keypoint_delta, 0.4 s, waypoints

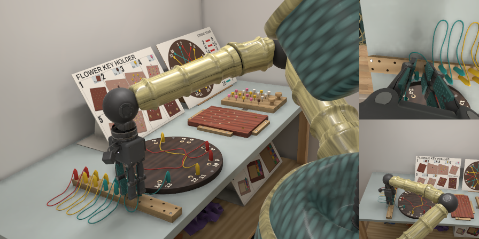R -161 564 902, 1 100 0, -70 1 71, 23. Camera 618, -3 39 92, 100 6 0

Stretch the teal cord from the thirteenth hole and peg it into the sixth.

R500506499500501501500501501
